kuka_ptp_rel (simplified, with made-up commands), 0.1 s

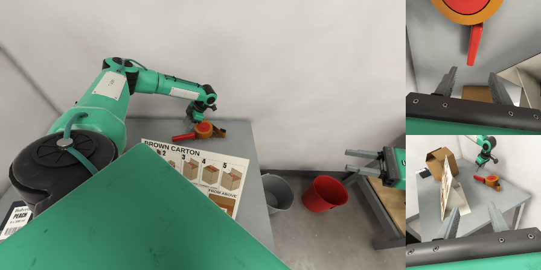R joints 61 40 -68 78 140 -71 -87, 623 -111 333, -24 92 -31, 97 25 1, 50. L joints 72 56 -103 77 80 -91 -9, 514 518 128, -43 29 -85, -57 -82 1, 56. Torso joints 773. Base. Head 41 51. Camera 114 51 798, 47 42 -78, 66 -75 0

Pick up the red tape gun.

L: PTP_REL {A1 -0.14, A2 -0.47, A3 -0.70, A4 -0.78, A5 0.22, A6 0.82, A7 -0.16}
